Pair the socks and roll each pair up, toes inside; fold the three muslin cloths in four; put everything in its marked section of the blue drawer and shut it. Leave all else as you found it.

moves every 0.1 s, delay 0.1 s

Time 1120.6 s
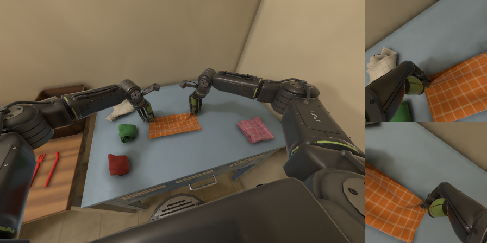C552 R516631368496592460475537589000t512546622i521544623m502553626r487547621l473549609e585564320 L460630355528591469525462411000t514453623i522448626m505455624r487453622l473451610e408558288 E485552

R500499498504500500500 L499499499503500501500
L499499499502500501500
R499499499501500500500
Li496527486
Lt507464476
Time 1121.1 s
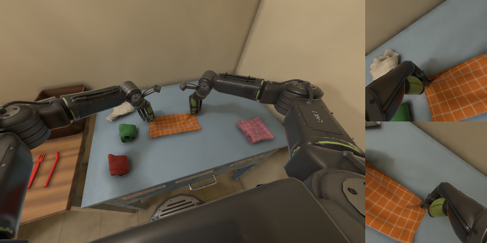C552 R516631368496593464475534591000t512546622i521543623m502553626r487547621l473549609e586564320 L460630356526592472525465410000t514452623i522448626m505455624r487453622l473451610e408558288 E485552

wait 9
Rt502504497i499508502m502504499r501509500l499507500
Rt498477502
Ri499508502r501509500l500507500
Rt499474502i500508501r500509500l500510500
Rt498485500i500508501r499510500l500511500
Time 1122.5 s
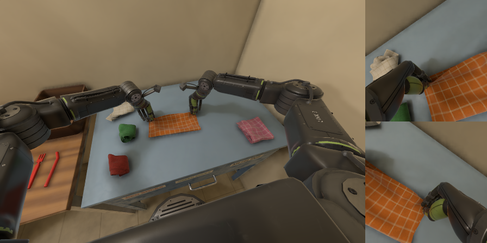C552 R516631368496593464475534591011t510528624i520552625m504557625r488556621l472557609e586564320 L460630356526592472525465410000t515451622i523447626m505455624r487453622l473451610e408558288 E485552

R499499498i500508501l500509500
Ri500508500r500504500
Ri501508500
Ri501508500
Ri501509500
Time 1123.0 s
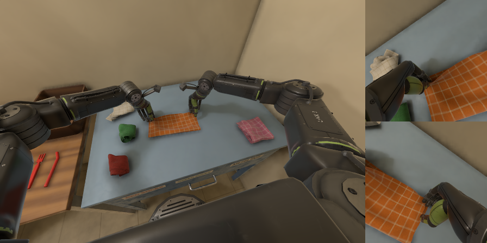C552 R516631368496593464475534591027t508517624i520562626m504557625r488565621l472567609e586564320 L460630356526592472525465410000t515451622i523447626m505455624r487453622l473451610e408558288 E485552

Ri500509500
hold
hold
hold
hold
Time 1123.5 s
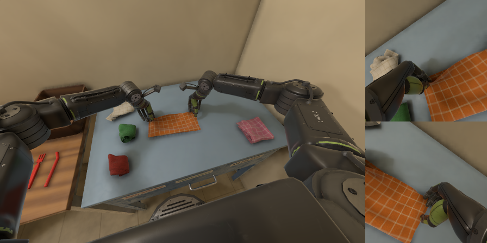C552 R516631368496593464475534591033t508517624i521574626m504557625r488565621l472567609e586564320 L460630356526592472525465410000t515451622i523447626m505455624r487453622l473451610e408558288 E485552

Lt504476486i496519492m500502498r500494500l499497500
Lt498512501i497491502m499491501r501491500l500493500
Lt496521503i498491502m499491501r501491500l500493500
Lt496522503m499490502r500491499l500492500
Lt494526502i498492501m500491502r499490500l501492500
Lt496517500i499492501l500491500
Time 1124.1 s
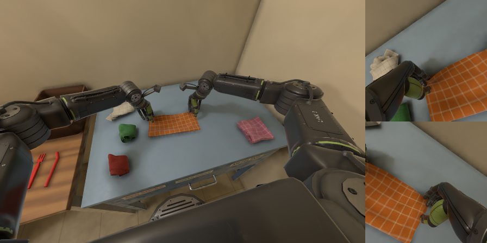C552 R516631368496593464475534591033t508517624i521574626m504557625r488565621l472567609e586564320 L460630356526592472525465410016t511472625i521437628m504445625r488440621l473441610e408558288 E485552

Li499492500l500492500
Li500492500
Li500492500
hold
Li501491500
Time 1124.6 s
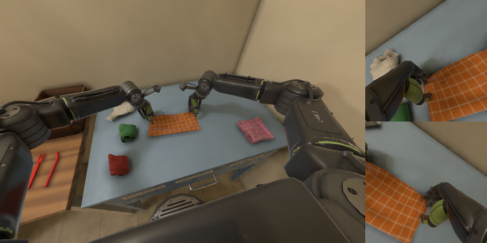C552 R516631368496593464475534591033t508517624i521574626m504557625r488565621l472567609e586564320 L460630356526592472525465410030t509483624i520431629m504443625r487435622l473433610e408558288 E485552

Li501491500
hold
Li500491500
Li500491500
hold
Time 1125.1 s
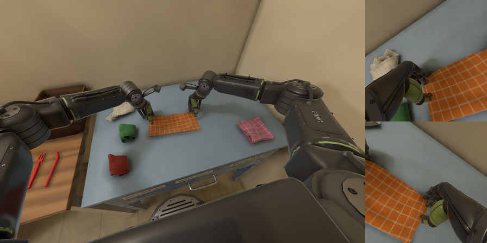C552 R516631368496593464475534591033t508517624i521574626m504557625r488565621l472567609e586564320 L460630356526592472525465410034t509483624i521424629m504443625r487435622l473433610e408558288 E485552

Li500492499
Li501492499
Li501492499
R499498500 L499500499
R499497500 L499498499
R500495501 L499496500i500491499
